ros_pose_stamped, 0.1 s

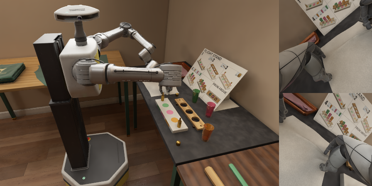R 580 10 16, 1 0 -100, 100 0 1, 23, tips 14 20 134, 18 72 134, 7 47 76, -11 44 68. L 569 217 15, 1 0 -100, -100 0 -1, 42, tips 12 -11 134, 16 -91 135, 6 -47 79, -11 -44 70. Base. Camera 208 -987 670, 15 83 -54, 98 -17 0
right_pose: {position: {x: 0.5800, y: 0.0102, z: 0.0160}, orientation: {x: 0.707, y: 0.707, z: 0.002, w: 0.003}}
right_gripper: {position: 0.0232}
right_thumb: {thumb_x: 0.0136, thumb_y: 0.0202, thumb_z: 0.1338}
right_index: {index_x: 0.0177, index_y: 0.0718, index_z: 0.1337}
right_middle: {middle_x: 0.0066, middle_y: 0.0474, middle_z: 0.0763}
right_ring: {ring_x: -0.0107, ring_y: 0.0437, ring_z: 0.0685}
left_pose: {position: {x: 0.5689, y: 0.2174, z: 0.0155}, orientation: {x: -0.706, y: 0.708, z: -0.004, w: 0.002}}
left_gripper: {position: 0.0423}
left_thumb: {thumb_x: 0.0121, thumb_y: -0.0108, thumb_z: 0.1337}
left_index: {index_x: 0.0161, index_y: -0.0913, index_z: 0.1354}
left_middle: {middle_x: 0.0064, middle_y: -0.0474, middle_z: 0.0789}
left_ring: {ring_x: -0.0106, ring_y: -0.0435, ring_z: 0.0704}
base: {forward: 0.0000, left: 0.0000, turn_left: 0.000}

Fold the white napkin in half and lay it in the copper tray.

right_pose: {position: {x: 0.5818, y: 0.0100, z: 0.0132}, orientation: {x: 0.708, y: 0.706, z: 0.003, w: 0.004}}
right_gripper: {position: 0.0069}
right_thumb: {thumb_x: 0.0136, thumb_y: 0.0320, thumb_z: 0.1317}
right_index: {index_x: 0.0181, index_y: 0.0679, index_z: 0.1332}
right_middle: {middle_x: 0.0066, middle_y: 0.0475, middle_z: 0.0750}
right_ring: {ring_x: -0.0107, ring_y: 0.0437, ring_z: 0.0663}
left_pose: {position: {x: 0.5688, y: 0.2172, z: 0.0121}, orientation: {x: -0.709, y: 0.706, z: -0.002, w: 0.005}}
left_gripper: {position: 0.0000}
left_thumb: {thumb_x: 0.0162, thumb_y: -0.0523, thumb_z: 0.1246}
left_index: {index_x: 0.0202, index_y: -0.0511, index_z: 0.1263}
left_middle: {middle_x: 0.0064, middle_y: -0.0474, middle_z: 0.0755}
left_ring: {ring_x: -0.0106, ring_y: -0.0435, ring_z: 0.0674}
base: {forward: -0.0002, left: -0.0001, turn_left: 0.000}
